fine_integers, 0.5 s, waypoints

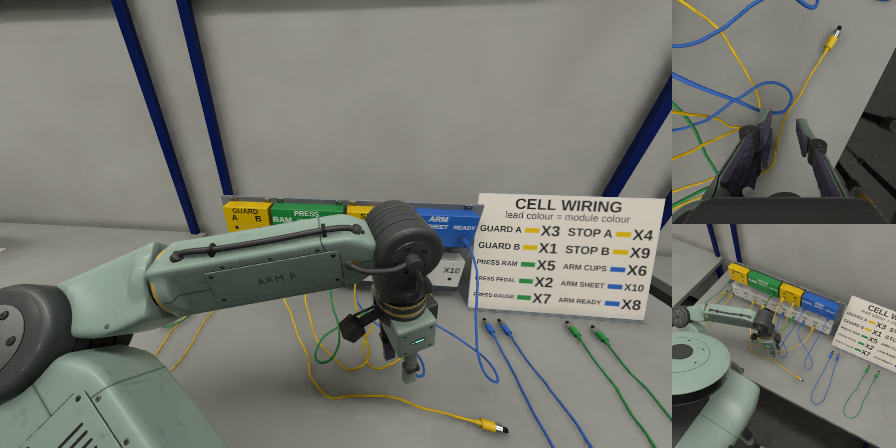R 482 -71 112, 8 -16 -98, -93 -36 -2, 30. Base. Camera 247 11 481, 88 10 -46, 12 -99 0
48157,-7064,11179,25149,-17243,2391,3006,0,0,0

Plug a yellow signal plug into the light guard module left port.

45876,-20840,5614,19845,-22626,1925,3006,3,0,0
